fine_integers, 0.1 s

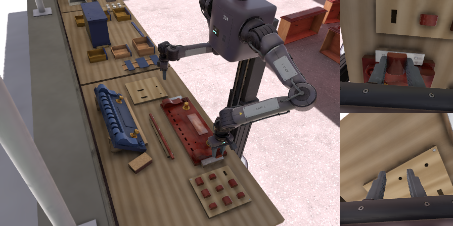R 291 -339 104, 0 0 -100, 44 90 -1, 37. L 283 357 92, 0 0 -100, 100 0 0, 33. Base. Camera 827 1035 1137, -28 -68 -68, -93 38 1
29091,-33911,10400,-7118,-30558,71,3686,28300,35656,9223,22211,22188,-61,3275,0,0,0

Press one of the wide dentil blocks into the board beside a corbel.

29094,-33903,10402,-7116,-30558,72,3686,29474,29216,9000,22225,22169,-87,0,3,1,0
